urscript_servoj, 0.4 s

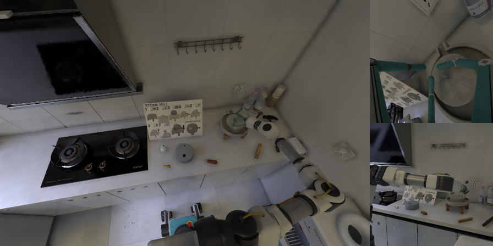R joints 56 86 -69 86 -43 21 -56, 690 -496 169, 83 27 -49, -47 -15 -87, 28, tips 0 -20 167, 18 10 167, -18 10 167. Torso joints 311. Base. Camera 104 -25 1025, 56 -10 -82, -18 -98 -1
servoj([0.9804, 1.4967, -1.2009, 1.5077, -0.7587, 0.3626, -0.9700])
rq_move(214)
set_thumb([0.000, -0.020, 0.167])
set_index([0.018, 0.010, 0.167])
set_middle([-0.018, 0.010, 0.167])
set_torso([0.311])
set_base([0.000, 0.000, 0.0000])

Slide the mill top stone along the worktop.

servoj([0.6485, 1.4394, -0.8620, 1.6674, -0.2332, 0.0583, -1.3547])
rq_move(144)
set_thumb([0.000, -0.045, 0.199])
set_index([0.039, 0.023, 0.199])
set_middle([-0.039, 0.023, 0.199])
set_base([0.000, 0.000, -0.0001])
